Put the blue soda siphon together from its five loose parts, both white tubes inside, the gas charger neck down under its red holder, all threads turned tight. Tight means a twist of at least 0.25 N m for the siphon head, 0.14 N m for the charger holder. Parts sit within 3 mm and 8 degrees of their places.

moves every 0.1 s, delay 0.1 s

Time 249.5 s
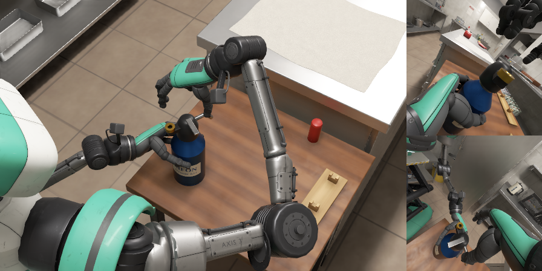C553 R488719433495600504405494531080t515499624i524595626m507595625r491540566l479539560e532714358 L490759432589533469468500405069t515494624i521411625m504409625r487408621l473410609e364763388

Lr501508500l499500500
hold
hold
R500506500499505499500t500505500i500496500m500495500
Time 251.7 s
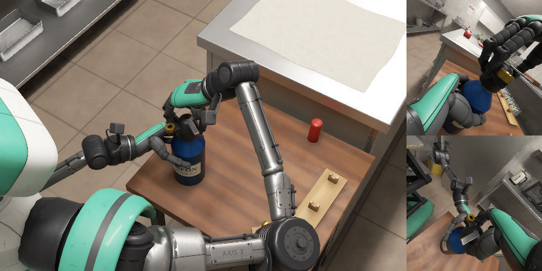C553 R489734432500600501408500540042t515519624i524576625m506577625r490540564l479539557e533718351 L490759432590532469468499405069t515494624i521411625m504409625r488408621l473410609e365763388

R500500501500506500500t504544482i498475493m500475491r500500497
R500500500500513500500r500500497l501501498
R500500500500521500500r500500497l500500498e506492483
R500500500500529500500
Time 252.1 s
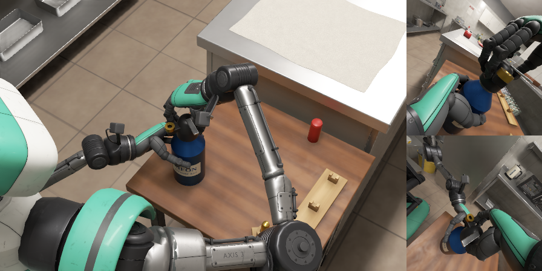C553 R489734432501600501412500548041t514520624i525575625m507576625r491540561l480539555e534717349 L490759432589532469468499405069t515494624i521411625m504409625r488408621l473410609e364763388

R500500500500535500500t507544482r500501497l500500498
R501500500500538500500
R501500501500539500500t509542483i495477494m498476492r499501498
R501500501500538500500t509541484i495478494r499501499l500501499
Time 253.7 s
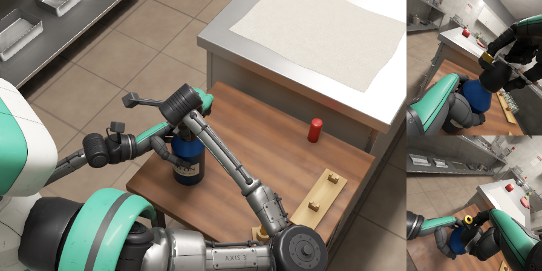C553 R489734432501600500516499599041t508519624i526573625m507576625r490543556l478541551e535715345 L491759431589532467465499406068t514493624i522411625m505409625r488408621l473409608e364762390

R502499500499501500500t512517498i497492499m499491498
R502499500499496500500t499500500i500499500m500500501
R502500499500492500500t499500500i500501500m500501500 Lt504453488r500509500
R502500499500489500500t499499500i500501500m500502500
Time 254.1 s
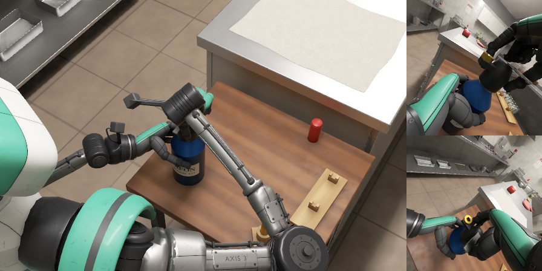C553 R489734432501600500511500599044t509517624i527574625m507577626r490543556l478541551e535715345 L491759431589532468466499406068t515493624i522411625m505409625r488408621l473409608e364762390

R501500499499489500500t499499499i499502499m500502499
R501500500499490500500t499498500i499502500m500503500
R501496500500493500500t502492500i498507500m500508500r500498503l500500502
R500488500t505489500i498514500m500512500r500497504l500499503
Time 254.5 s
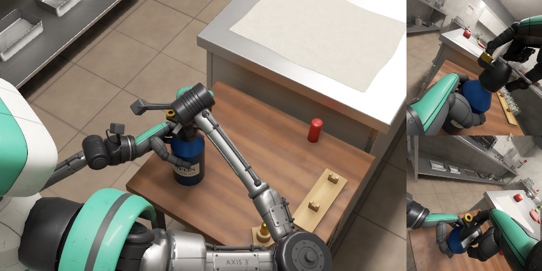C553 R489734432501600500496500600049t508515624i526578625m507580625r490543556l478541551e536713342 L491759431589532469467500405068t515493624i521412625m504410625r488408621l473409609e364762388

R499478500t506491500i498512500m500509500r500498506l501498506
R500468500499501501500t504496500i499504500m499503500
R509467492499503504500i499498500m499498500l500500503
R523475478500506508500t501501500r500500502l500500502
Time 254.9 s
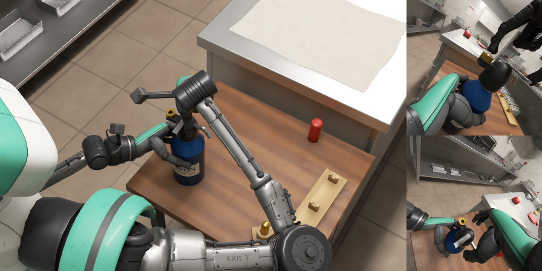C553 R489724432500600500496500600069t514505624i524590625m506590626r490540562l479539557e536712344 L491759432590532469468500405068t515493624i521412625m504410625r488408621l473409609e364762388

R534484468500509510500r500500502l500500502
R531493469500508509500r500500502
R522502477500505507500r500500502e490423437
R518507481500504505500e481431450
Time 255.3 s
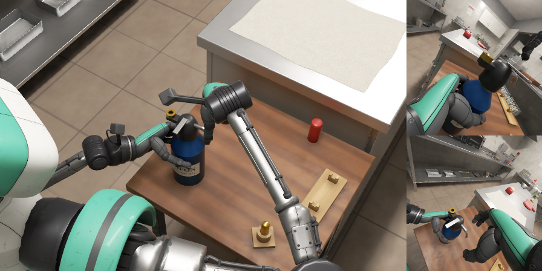C553 R501718420487599501506500600067t514506624i523588625m506588626r490540565l478539559e539694322 L491759431590532469468500405068t515493624i521412625m504410625r488408621l473409609e364762388

R524513477500506507500l501500501e474447453
R536522466501508510500e466459449
R544532458503511513500e464474451
R545539456503512513500
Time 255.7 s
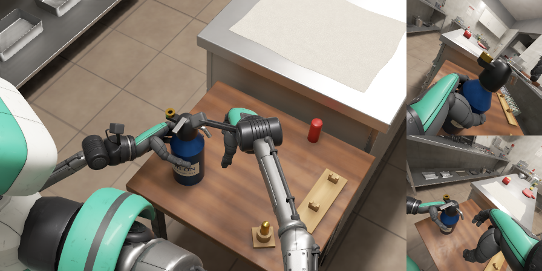C553 R510724410478598503514500599066t514506624i523588625m506588626r490540566l479539560e528670301 L491759432590532469468500405068t516493624i521412625m504410625r488408621l473409609e364763388

R541544459503512513500 Lt504452488l499502501
R537550462503511513500
R531549468503510511500
R522542476502508509500
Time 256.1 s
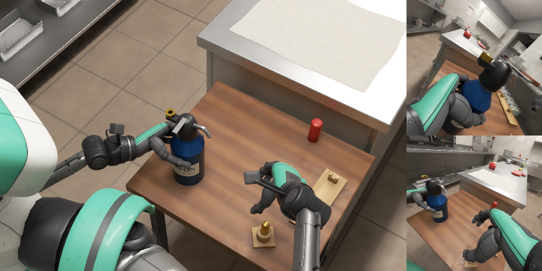C553 R527742393461591514531498595066t514506624i523588625m506588626r490540566l479539560e518671287 L491759432590532469468500405068t516493624i521412625m504410625r488408621l473409609e364763388

R513529484501505506500
R506515493
R502505498500501500500
hold
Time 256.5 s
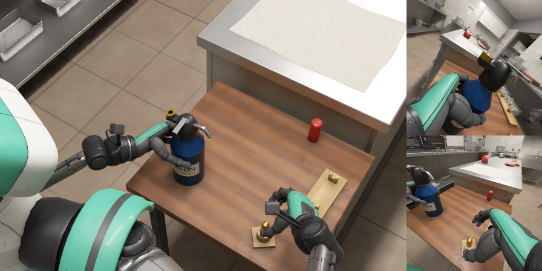C553 R534754386453586521539499592066t514506624i523588625m506588626r490540566l479539560e518678285 L491759432590532469468500405068t516493624i521412625m504410625r488408621l473409609e364763388

hold
hold
R499506500500499501500t501506500i500495500m500495500 Lr499509500l501501500
R499514501500498501500t501512500i500490500m500489500
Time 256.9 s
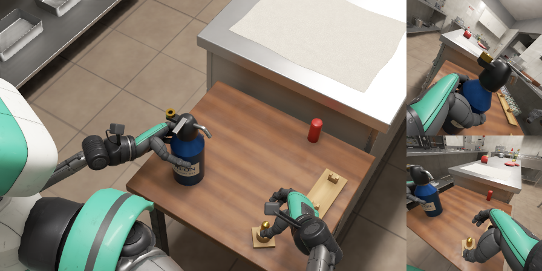C553 R534755386454586521540499592066t514506624i523587625m506587626r490540566l479539560e518678284 L491759432590532469468500405068t516493624i521412625m504410625r488408621l473409609e364763388

R499521501t500513500i500488500m500488500
R500524501500499500500t500501500i500497500m500496500
R500521500t500511499i500495500m500495499r500500499l500500499
R500516500t500499500i500498500m500497500r500500501l500499500
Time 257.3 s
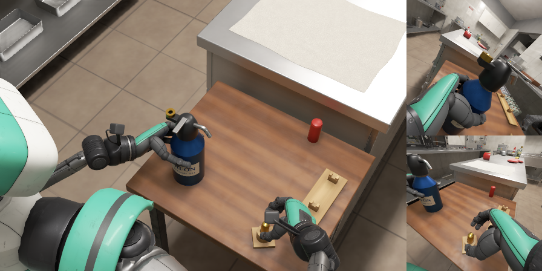C553 R533764387452586520537499593046t515517624i523577625m506577626r490540566l479539560e521682287 L491759432590532470468500405068t516493624i521412625m504410625r487409621l473410609e364763388

R499509500t500503500i500495500m500496500
R499504500t501509499i500494499m500495499r500500499l500500499
Rt502527493i499487497m500488496r500500497l500500498
Rt500501500i500499500m500499500r499500500l500501500
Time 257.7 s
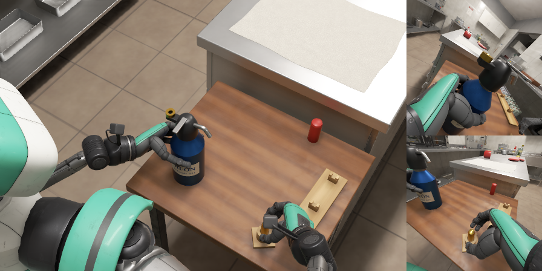C553 R533767387452586520538499593030t516526623i523570625m506570625r490540565l479539559e522684288 L491759432590532470468500405068t516493624i521412625m504410625r487409621l473410609e364763388

Rt499490502i501504501m500504501r500500501l500500501
Rt499483503i501507501
Rt500493502i500503501
Rt500498500i500501500
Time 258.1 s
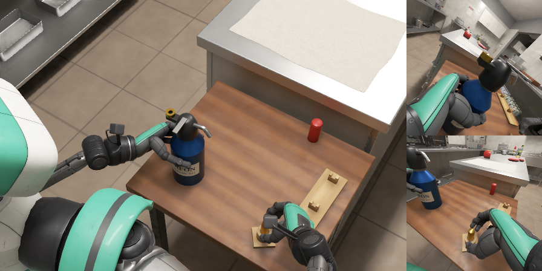C553 R533767387452586520538499593034t515523624i524572625m506571625r490540566l479539559e522684288 L491759432590532470468500405068t516493624i521412625m504410625r487409621l473410609e364763388

Rt500505500i500498500m500498500
Rt500507500i500494500m500496501
Ri500495500
Rt500505500i500495500m500495500
Rt500505500i500495500m500494500 Lt502452488r501508500l499501500
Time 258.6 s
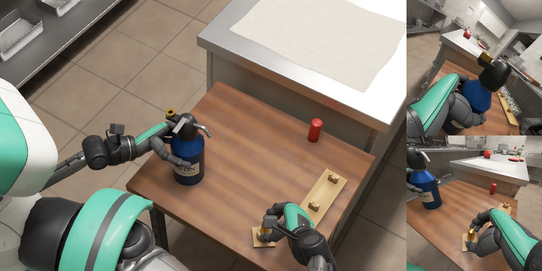C553 R533767387452586520538499593027t515526625i524568625m506569626r490540566l479539559e522684288 L491759432590532470468500405068t516493624i521412625m504410625r487409621l473410609e364763388

Rt500505500i500495500m500494500
Rt500504500i500495500m500495500
Rt500505500i500494500m500494500
Rt500505500i500494500m500495500
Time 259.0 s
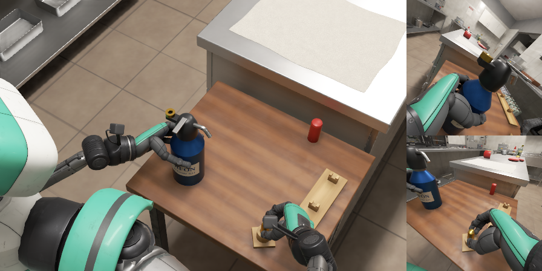C553 R533767387453586520538499593015t515532625i524562626m506562626r490540566l479539559e522684288 L491759432590533470468500405068t516493624i521412625m504410625r488409621l473410609e364763388

Rt500503499i499498499m500499499
Rt501507497i499497498m500499498r500500499l500500499
Rt501511496i499495498m500497498r500500497l501500497
R500499500i499494498
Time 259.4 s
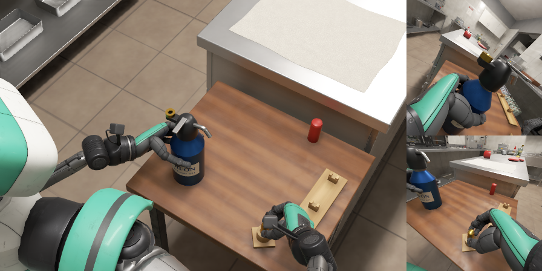C553 R533767387453586520538499593012t515533625i524561626m506559625r490540566l478539559e522684288 L491759432590533470468500405068t516493624i521412625m504410625r488409621l473410609e364763388

R500492500t501510497i499493498m500495498r500500497l501501497
R500484500t502510497r500500497l501501498
R499472501l500500498
R499461502500499500500t502507498i499495498m500497498r500500497l500500498
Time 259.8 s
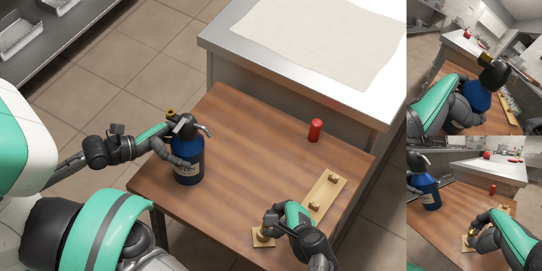C553 R533764387453586520538499593010t515534624i524561626m506559625r490540562l479540555e521682287 L491759432590533470468500405068t516493624i521412625m504410625r488409621l473410609e364763388

R496451505500497500500l500500498
R492444508499496499500t502509497i499494498m500496498r500501497l500501498
R486443514499496499500t502510497l500501498
R480446520499496499500t502511497i498493498
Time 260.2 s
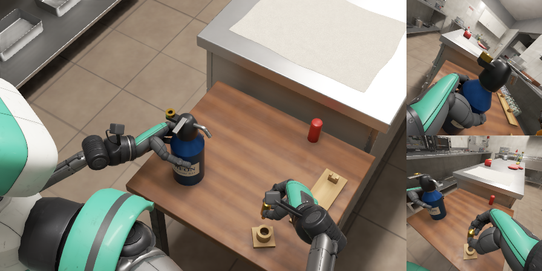C553 R532744388453586518535499594011t515534624i524561625m506558624r490540559l479540553e517676284 L491759432590533470468500405068t516493624i521412625m504410625r488409621l473410609e364763388

R474451526500495499500r499501499l500501499
R469456530500495499500l500501499
R465462534500496500500m500495498r500501499 Lt501452488l501500500
R463467536500496500500
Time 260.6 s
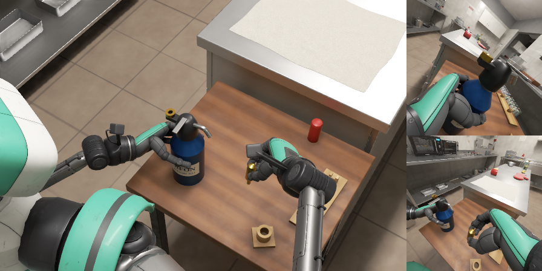C553 R523725397454588515529499596011t515534624i524561625m506559624r490541557l478541551e518672287 L491759432590533470468500405068t516493624i521412625m504410625r488409621l473410609e364763388

R460473538500496499500
R460478540500496499500
R462485537501497500500
R466490533501497500500
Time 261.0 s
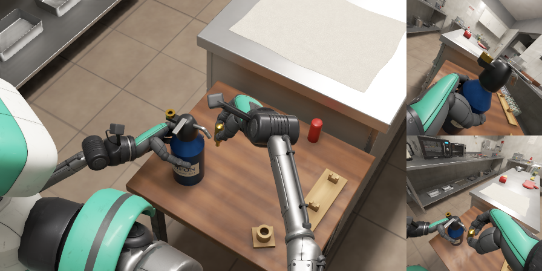C553 R507713412455589511523500597011t515534624i523561625m507558625r490542556l478542551e529674301 L491759431590532469468500405068t515493624i521412625m504410625r488408621l474409608e364763388

R468494531500497499500
R468498533500497499500e516565569
R466501534e504557570
R467505530501497499500e496541559
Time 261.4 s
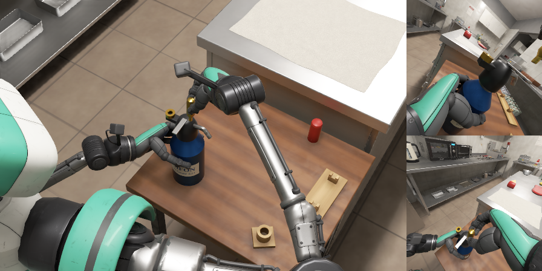C553 R493709426455589508518500598011t516534624i523561625m507558625r490542556l478542551e539696325 L491759431590532470468500405068t515493624i521412625m504410625r488408621l474409608e364763388

R474511523500497499500e493527541
R485511513500498499500e495515522
R494506505
R498503501
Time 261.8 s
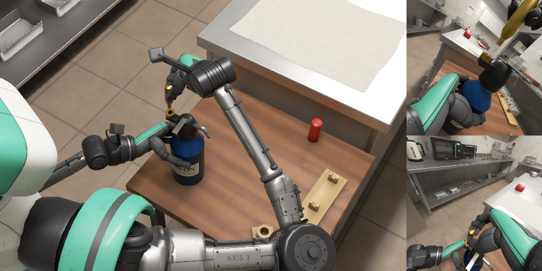C553 R481712438456590506514500599010t516534624i523561625m507558625r490542556l478542551e537708344 L491759432590532469468500405068t515493624i521412625m504410625r488408621l474409608e364763388

hold
Lt504452488l499501501
hold
hold
R501503499502500499500 Ll500503501
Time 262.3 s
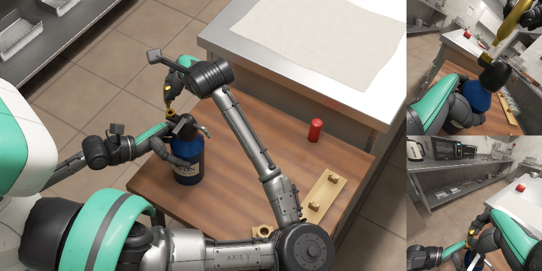C553 R480713438456590507514500599010t516534624i523561625m507558625r490542556l478542551e537709345 L490759432590532469468500405068t515493624i521412625m504410625r488408621l473409608e364763388

R501505498503500499500
R501506497503500498500
R501506497503500498500
R501504498
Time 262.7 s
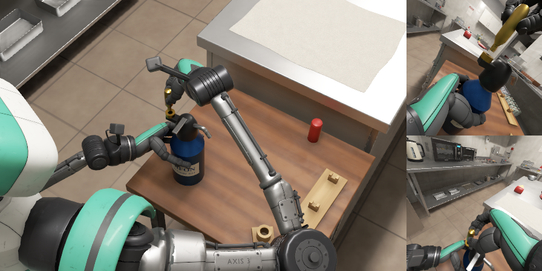C553 R481715437458590510514496599010t516534624i523561625m507558625r490542556l478542551e538709342 L490759432590532469468500405068t515493624i521412625m504410625r488408621l473409609e364763388

hold
hold
R500500501
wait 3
R500501500
R500502500
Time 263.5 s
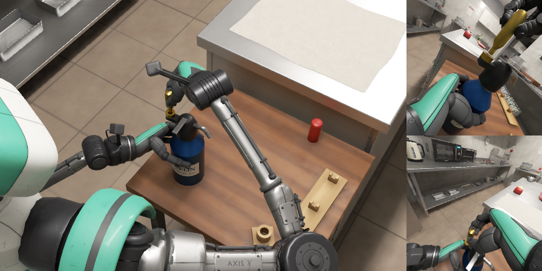C553 R481716437459590511514494599010t516534624i523561625m507558625r490542556l478542551e538708340 L490759432590532469468500405068t516493624i521412625m504410625r488408621l473409609e364763388

R500505500
R500506500
R499506500
R499505500
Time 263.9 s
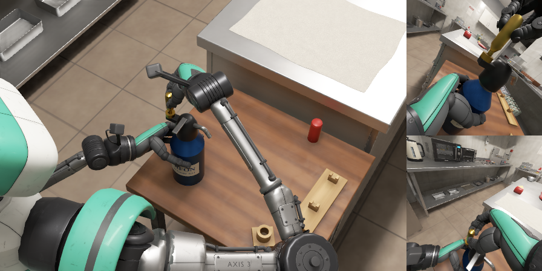C553 R481718437459590511514494599010t516534624i523561625m507558625r490542556l478542551e538708339 L490759432590532469468500405068t516493624i521412625m504410625r488408621l473409609e364763388

hold
hold
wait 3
Rt500505499i500496499m500498499
R500501501t501500500i500499500m500499500
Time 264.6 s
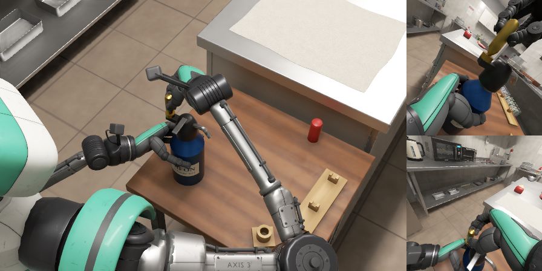C553 R481719437459590511514494599011t516534624i524561625m507558625r490542556l478542551e538709339 L490759432590532470468500405068t516493624i521412625m504410625r488408621l473409609e364763388

Rt500499500i500501500m500501500
Rt500499500i499502500m500502500
Rt500498500i500502500m500503500
Rt500497500i500503500m500504500
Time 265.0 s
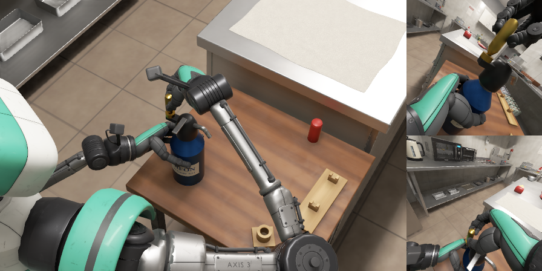C553 R481719437459590511514495599014t516532624i524563626m507559625r490542556l478542551e538709339 L490759432590532469468500405068t516493624i521412625m504410625r488408621l473409609e364763388

Rt500492500i500508500m500510501r500499504l500499503
Rt500487500i500513500m500514501
Rt500488500m500513501r500497504l501498506
Rm500508500r500499505 Lm499515498l501502500
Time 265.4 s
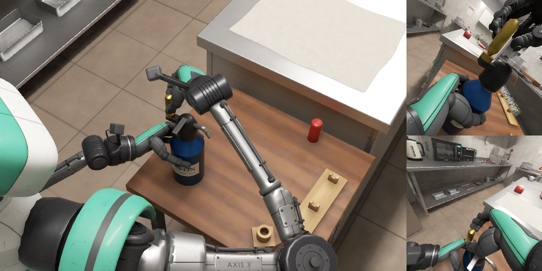C553 R481719437459590511514495599031t516525624i524571626m507569625r490541559l478541553e538709339 L490759432590532470468500405068t516493624i521412625m504410625r488408621l473409609e364763388

Rl500500503
Rr500501503l500500502
Rt500499500r500500502l500500502 Lt504452488r500509500l501504501
hold
hold
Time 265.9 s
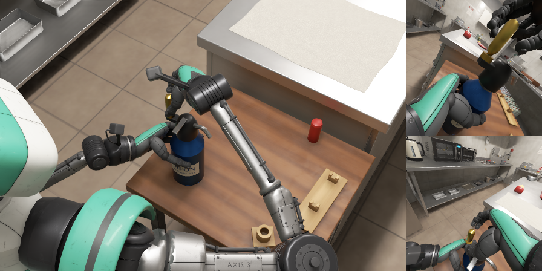C553 R481719437459590511514494599046t515517624i524577626m507577625r491540565l479540559e538709339 L491759432590532470468500405068t516493624i521412625m504410625r488409621l474410609e364763388

R500499500
R500494500
R500487500
R505480501500503499500
R515476503500509498500
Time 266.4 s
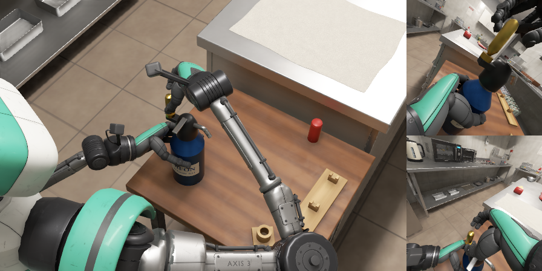C553 R481716437459590511515494599046t515517624i524577626m507577625r491540565l479540559e538709340 L491759432590532470468500405068t516493624i521412625m504410625r488409621l474410609e364763388

R530486507498517496500 Lm500515498l499503501
R546508511497526494500
R556526513496531493500
R560534514495532493500
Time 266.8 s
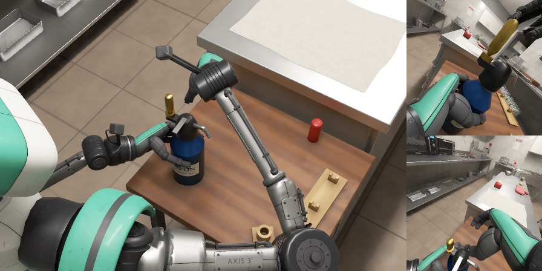C553 R496714441469593519542495591046t515517624i524577626m507577625r491540565l479540559e538706341 L490759432590532470468500405068t516493624i521412625m504410625r488409621l473410609e364763388

R560536515494532493500
R559536515493532493500
R559536515493532494500
R560536516492532495500
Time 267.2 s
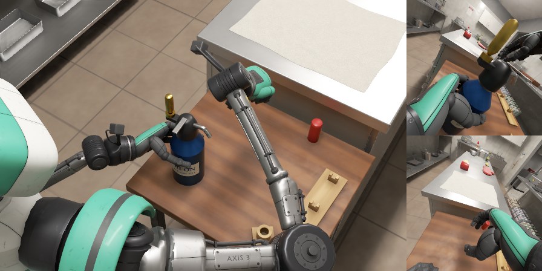C553 R522729447487597521578497563046t515517624i524577626m507577625r491540565l479540559e537709343 L491759432590532470468500405068t516493624i521412625m504410625r488409621l473410609e364763388

R560536516492533496500e489511532
R560536516491533497500e487508537
R558535516491531497500
R553535515492529498500
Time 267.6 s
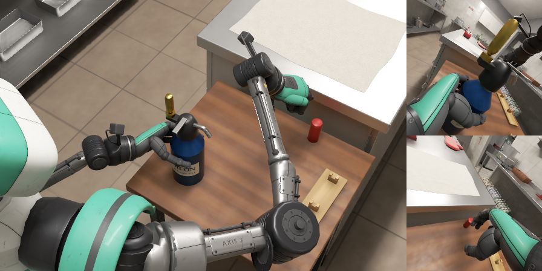C553 R549743453498599512598500521046t515517624i524577626m507577625r491540565l479540559e533714356 L491759432590532470468500405068t516493624i521412625m504410625r488409621l473410609e364763388

R547531513493526499500
R537526510494521499500
R526519507496515499500
R514511504498508499500
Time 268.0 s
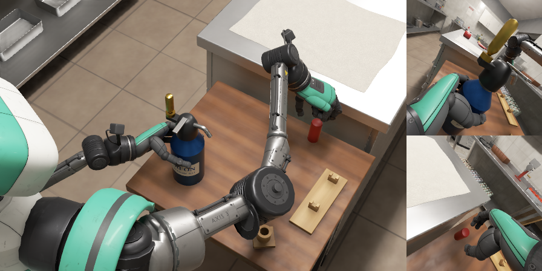C553 R567755458500600502599501486046t515517624i524577626m507577625r491540565l479540559e524714375 L491759432590532470468500405068t516493624i521412625m504410625r488409621l473410609e364763388

R506504501
R502501500500501499500
R501501500
hold
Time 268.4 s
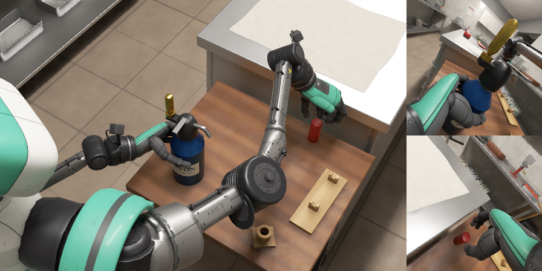C553 R570757458500600501598500481046t515517624i524577626m507577625r491540565l479540559e521713380 L491759432590532470468500405068t516493624i521412625m504410625r488409621l473410609e364763388

hold
Rt500501500i500499500m500499500 Lt502452488m501515498
R499505500t500504500i500498500m500498500
R499511501t500510499i500494499m499495499r500501499l500500499
R499517501t499501500i500499500m500499500r500500501l500499500
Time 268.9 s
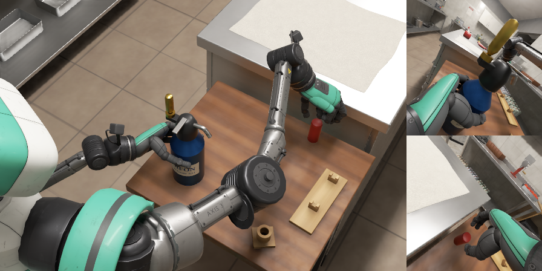C553 R570758458501600501598499481044t516518624i524576626m507576625r491540565l479540559e520713380 L490759432590532470468500405068t516493624i521412625m504410625r488409621l473410609e364763388

R500520501
R499518501i500502500
R500513500t500498500
R500507500
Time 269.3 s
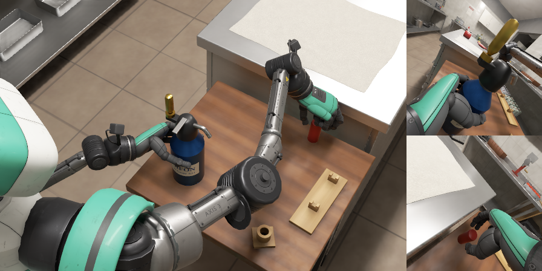C553 R569766459501600501598500481041t515519624i524575626m507575625r491540566l478539559e519716381 L490759432590532470468500405068t516493624i521412625m505410625r488409621l473410609e364763388

R500503500
hold
hold
hold
